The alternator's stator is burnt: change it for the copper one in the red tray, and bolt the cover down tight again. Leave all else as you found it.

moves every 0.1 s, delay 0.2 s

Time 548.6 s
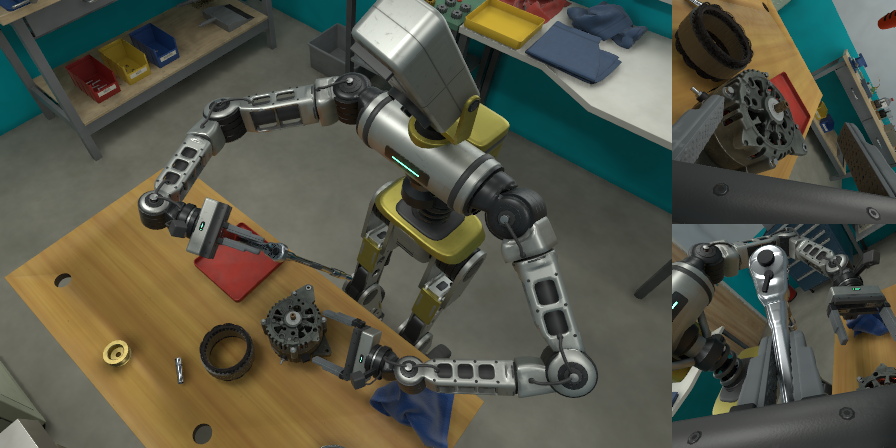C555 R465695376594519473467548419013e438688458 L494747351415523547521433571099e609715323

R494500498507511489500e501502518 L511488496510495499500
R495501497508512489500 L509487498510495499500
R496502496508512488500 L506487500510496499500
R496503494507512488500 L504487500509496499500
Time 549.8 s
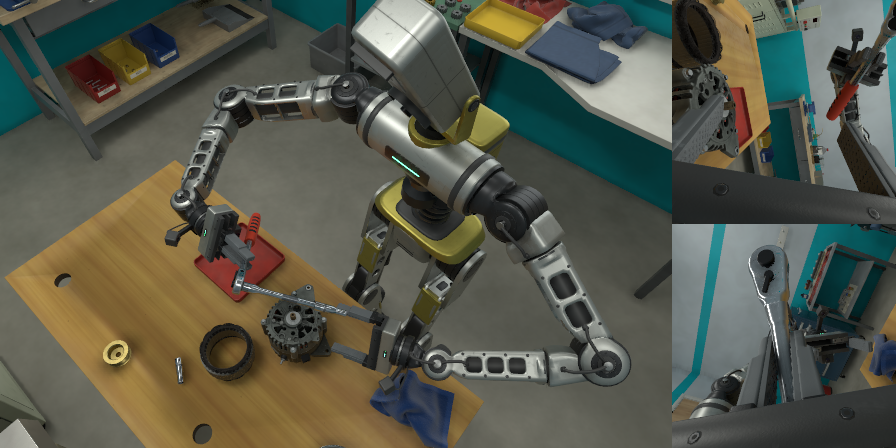C555 R459700368568493427468587463013e440694477 L501731350408509538507409540099e622710326

R499507487506511489500 L493483507510496499500
R500507487507512489500 L489482509511496499500
R500507488507512488500 L484482511510496499500
R499508489507511488500 L481482513510496499500
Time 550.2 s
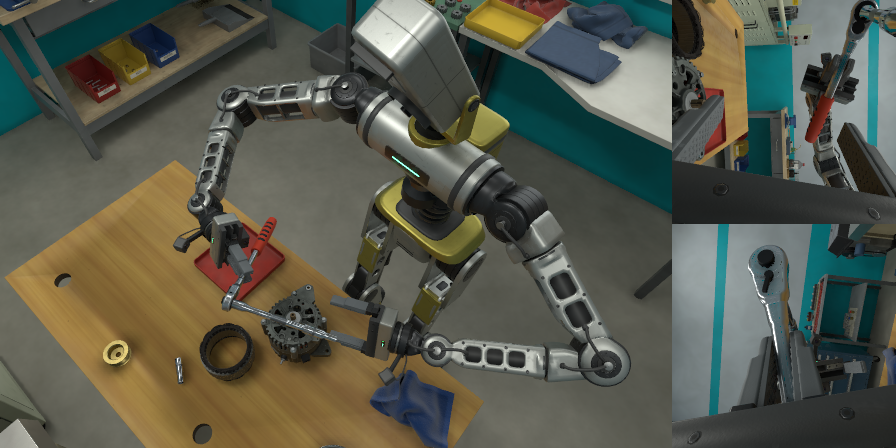C555 R459704362551493415478595478013e441697480 L499724352405505532503404526099e622710326

R499508489506511489500 L479482513510496499500
R499507490506511490500 L478483513509496499500
R500506491506510490500 L479484513508496500500
R500504493504507492500 L482487512506497500500
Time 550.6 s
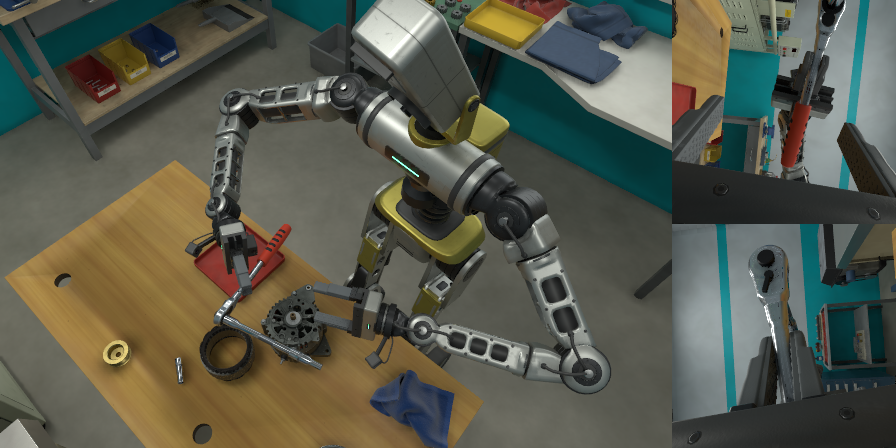C555 R458708357534496406491599492013e442700481 L490716358404502527501401511099e614713324

R500503495502504495500 L485490510505498499500
R500501498501502497500 L488491508505498499500
L491493506504498500500
L495496503
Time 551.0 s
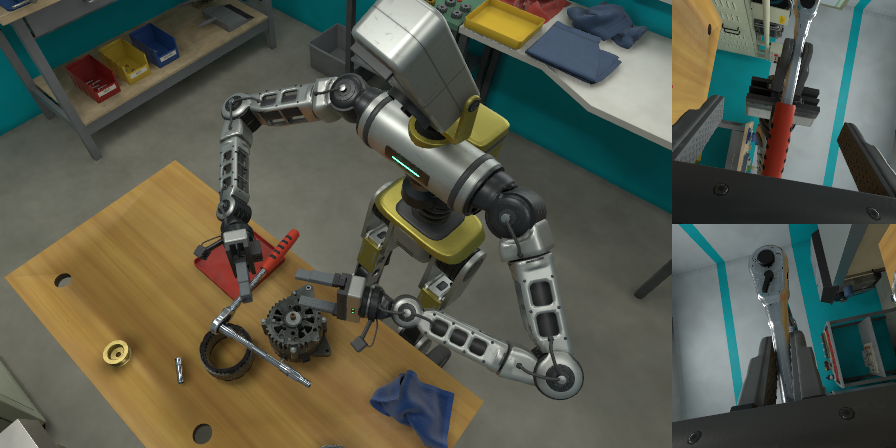C555 R458710355524500403501600500013e443702480 L482711362403501523500400502099e603717322

R500499500498500500500 L498499501500500500500
hold
hold
L501500500
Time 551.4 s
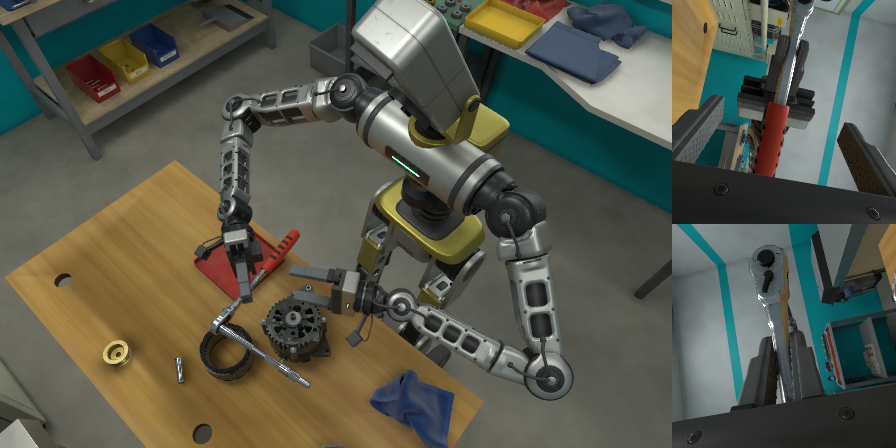C555 R458710355523499403501600499013e443703480 L480710364402500522500400499099e599719322

hold
R501497500
hold
R501497501
hold
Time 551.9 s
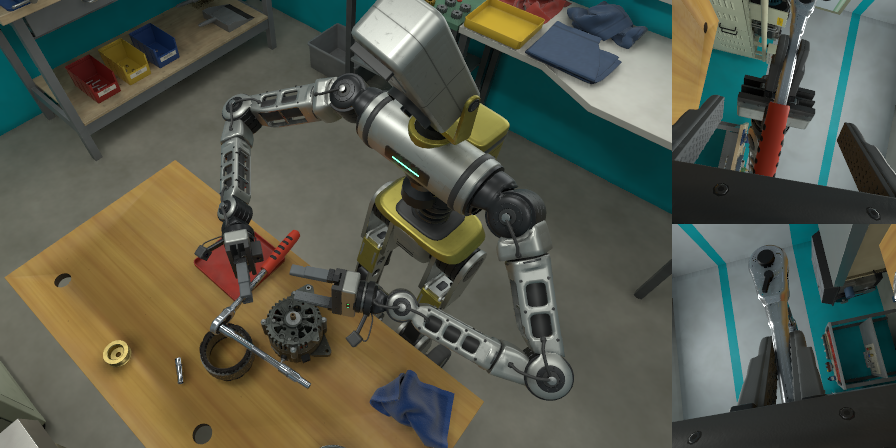C555 R458710354523499403501600499013e443703480 L480710364402500522500400499099e599718322

hold
hold
L493499502500500500460
L485499503500500500460
R500499500 L475499506500500500460
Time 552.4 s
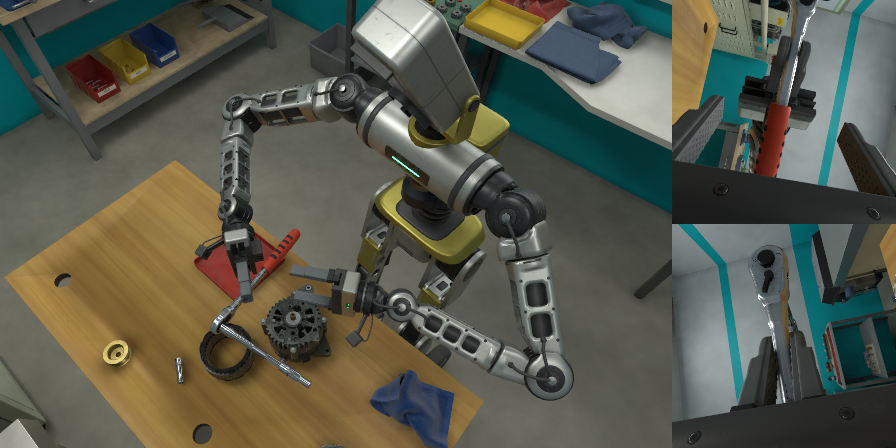C555 R458710355523499403501600499013e443703480 L480710364402500522500400499099e599718322

L470499507500499500474
L471499507
L476500506500500500500
L481500505
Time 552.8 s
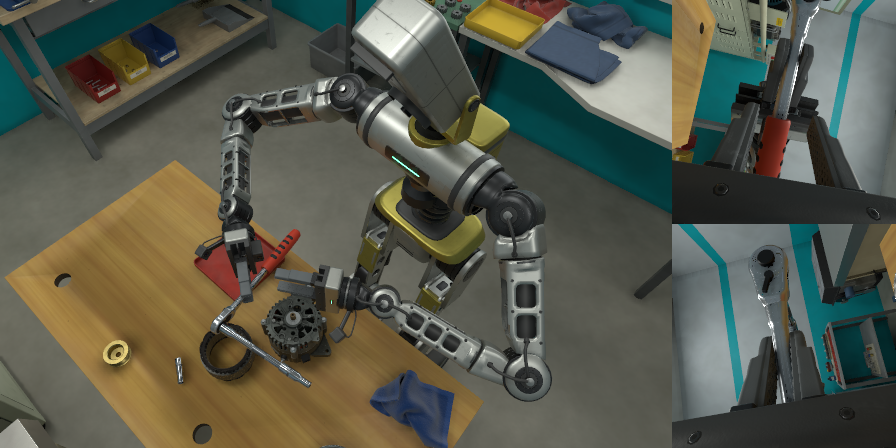C555 R458710355523499403501600499013e443703480 L470709366402500521500400499040e588721323

L486499503
L492499502
hold
hold
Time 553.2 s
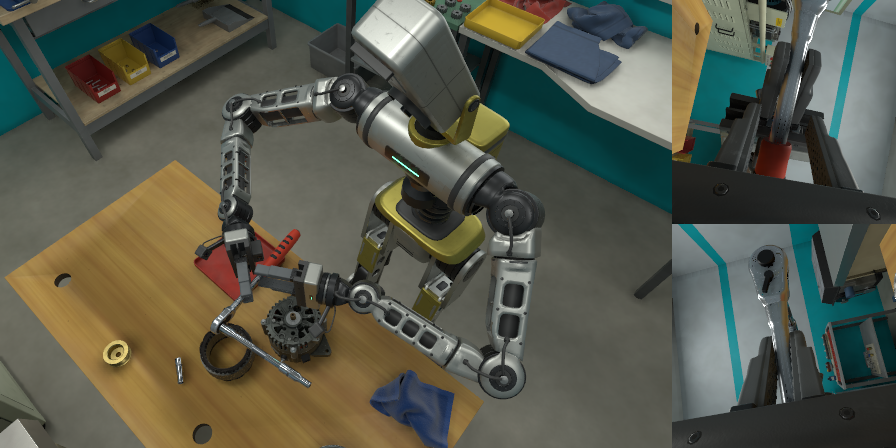C555 R458710355523499403501600499013e443703480 L462709368402500521500400499040e579722324

hold
L501500500500500500460
hold
L500500500
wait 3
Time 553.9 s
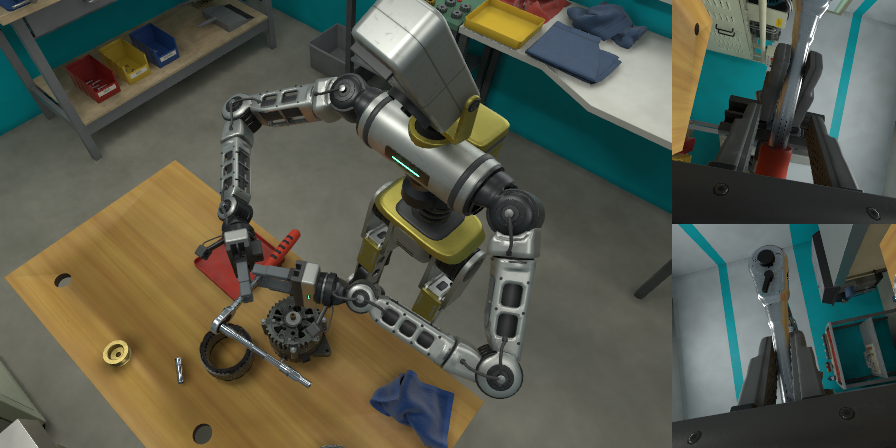C555 R458710355523499403501600499013e443703480 L461709368402500521500400499040e578722324

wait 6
L500498500
hold
hold
hold
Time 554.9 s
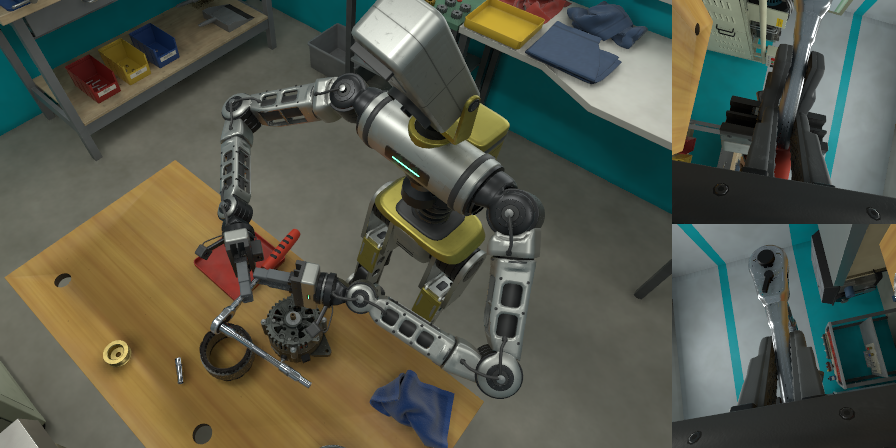C555 R458709355523499403501600499013e443703480 L461709368402500521500400499013e578722324

B500500498
B498500493
B496500486
B494500478
L500498501 B492500470
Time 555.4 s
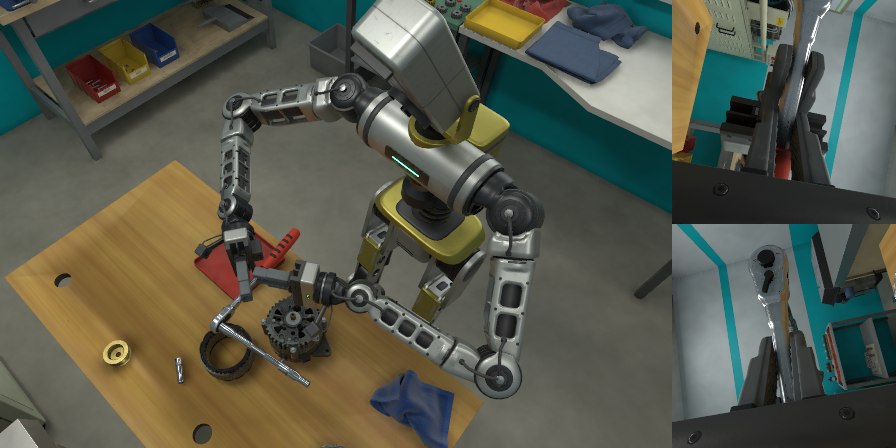C555 R458709356522499403502600500013e443703481 L460709369402500522499400499013e577722324

R500500501 B490500463
R500500501499501500500 B489501456
L500498501 B487501450
R500499501 L500498501 B486501444
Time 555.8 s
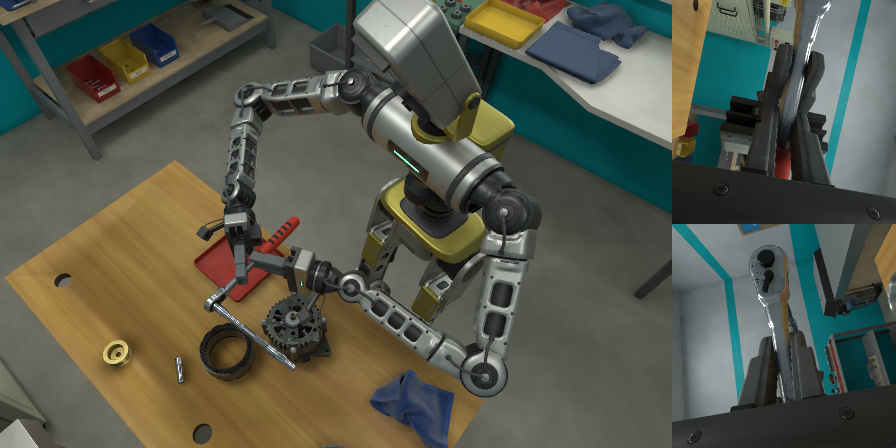C555 R454709367514499401502600499013e450703493 L458709380405500530499400499013e570721325

R500499501 B484501438
B483501433
B482501429
B481501426
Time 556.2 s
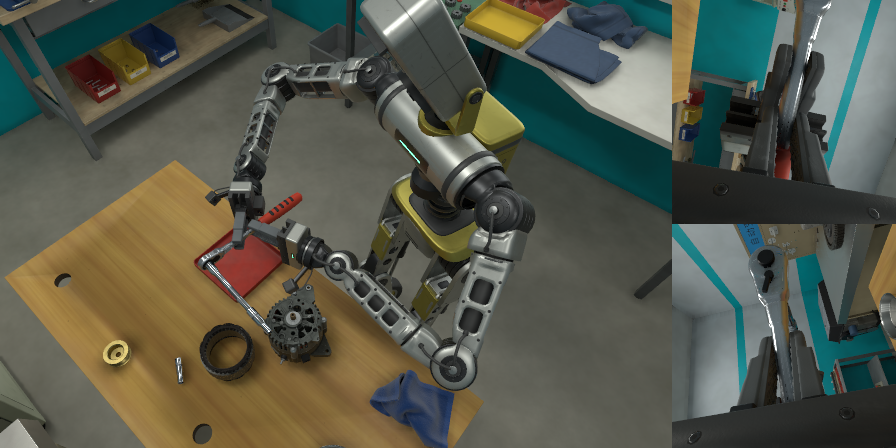C555 R449709389497499400502600499013e467703514 L455709401411501546499400499013e557721328

R500500500 B480501423
B479501420
B479502418
B479502417
